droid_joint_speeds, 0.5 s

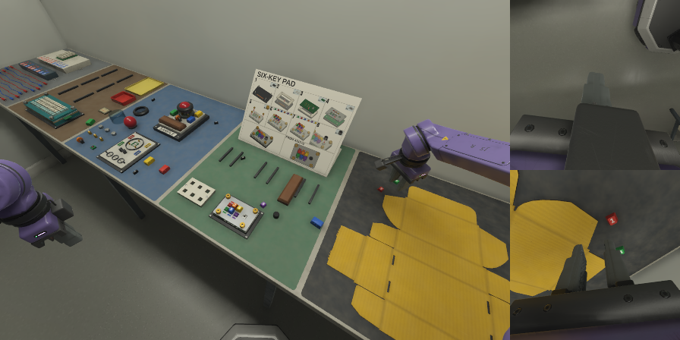R joints 120 54 38 82 75 78 -109, 570 -458 89, 9 -23 -97, 95 32 1, 27. L joints 127 111 63 129 -48 -130 18, 331 440 151, 1 -1 -100, -77 -64 0, 0. Torso joints 745. Base. Camera 129 2 638, 66 1 -75, 2 -100 0

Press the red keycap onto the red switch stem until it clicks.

[-0.23, -0.13, 0.09, -0.26, 0.12, -0.17, -0.27, 0.71, 0.00, 0.00, 0.00, 0.00, 0.00, 0.00, 0.00, 1.00, 0.000, 0.000, 0.000, 0.000]
